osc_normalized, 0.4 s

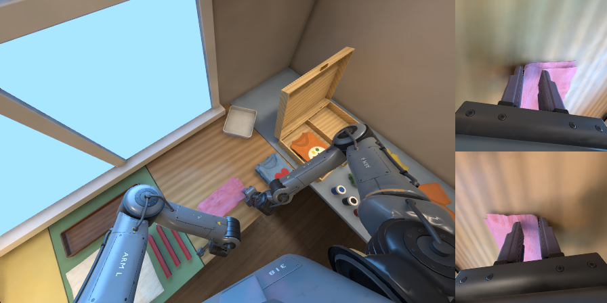R 277 -162 25, 40 9 -91, -89 -21 -41, 26. L 227 57 25, 40 9 -91, 89 20 41, 26. Base. Head -25 67. Camera 213 -24 845, 36 -17 -92, -42 -91 0

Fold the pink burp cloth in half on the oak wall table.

[-0.088, -0.017, 0.065, -0.009, 0.029, 0.000, 0.44, -0.083, -0.018, 0.071, -0.011, 0.029, 0.001, 0.44, 0.000, 0.000, 0.000, 0.000, 0.000]
